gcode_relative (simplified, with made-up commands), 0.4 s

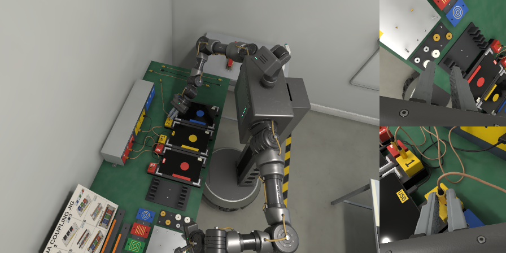R 502 -143 78, 59 60 -53, 71 -70 0, 12. L 409 587 284, 35 -33 -88, 23 -88 42, 22. Base. Camera 440 757 1475, -4 -51 -86, -100 0 5

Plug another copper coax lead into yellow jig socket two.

T1 G91 G1 X0.5 Y-0.2 Z-16.1 A0.0 B0.0 C0.0 S0.2
